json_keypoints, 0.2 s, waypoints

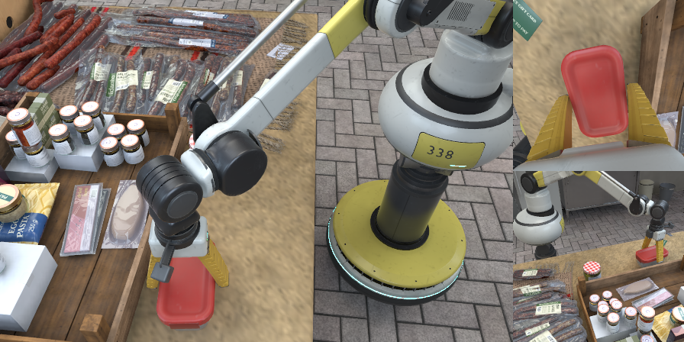R 631 -466 49, 1 -1 -100, 29 -96 1, 103. Camera 976 -243 769, -66 -18 -73, -26 97 0
{"arm": {"points": [629.6, -464.6, 169.1, 612.9, -407.2, 48.4, 648.1, -524.5, 49.8]}}

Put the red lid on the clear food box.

{"arm": {"points": [629.3, -465.6, 169.6, 612.2, -405.0, 49.0, 649.0, -527.8, 50.2]}}
